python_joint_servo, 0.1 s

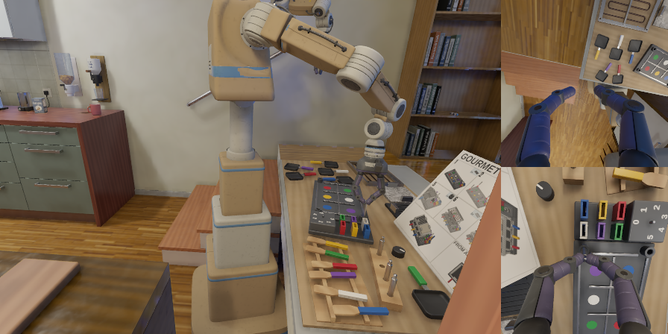R joints 64 38 -98 66 -69 -15 -35, 358 -408 109, -10 -17 -98, -90 44 2, 0, tips 0 -8 144, 0 9 143. L joints 132 18 -132 74 -77 44 -134, 451 285 501, 0 0 -100, 0 -100 0, 28, tips 0 23 146, 0 -22 146. Torso joints 751. Base. Camera -174 -1106 515, 18 92 -35, 98 -19 3
right.servo_j([1.116, 0.670, -1.716, 1.153, -1.209, -0.257, -0.614])
right.gripper.move(0.000)
right.move_thumb(0.000, -0.008, 0.144)
right.move_index(0.000, 0.009, 0.143)
left.servo_j([2.299, 0.319, -2.300, 1.296, -1.349, 0.776, -2.336])
left.gripper.move(0.028)
left.move_thumb(0.000, 0.023, 0.146)
left.move_index(0.000, -0.022, 0.146)
torso.move(0.751)
base.move(0.000, 0.000, 0.000)

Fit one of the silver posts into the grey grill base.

right.servo_j([1.091, 0.654, -1.727, 1.113, -1.169, -0.252, -0.638])
right.move_thumb(0.000, 0.011, 0.133)
right.move_index(0.000, -0.021, 0.127)
left.servo_j([2.297, 0.307, -2.305, 1.281, -1.351, 0.785, -2.342])
left.gripper.move(0.029)
left.move_index(0.000, -0.023, 0.147)
torso.move(0.750)
